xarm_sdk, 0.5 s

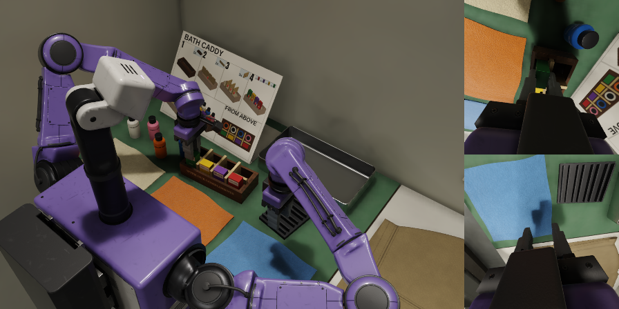R 357 -206 162, 0 0 -100, 100 1 0, 39. L 439 164 96, 0 0 -100, 99 11 0, 23. Base. Camera -251 -552 1062, 55 45 -70, 63 -78 0
right.set_servo_cartesian([357.1, -206.2, 161.6, 180.0, 0.2, 90.4])
right.set_gripper_position(352)
left.set_servo_cartesian([439.1, 164.3, 96.4, 180.0, 0.1, 96.1])
left.set_gripper_position(208)
base.move(0.0, 0.0, 0.0)

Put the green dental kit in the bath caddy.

right.set_servo_cartesian([357.1, -206.3, 161.6, 180.0, 0.2, 90.4])
left.set_servo_cartesian([438.8, 164.2, 82.4, 180.0, 0.1, 96.1])
left.set_gripper_position(162)
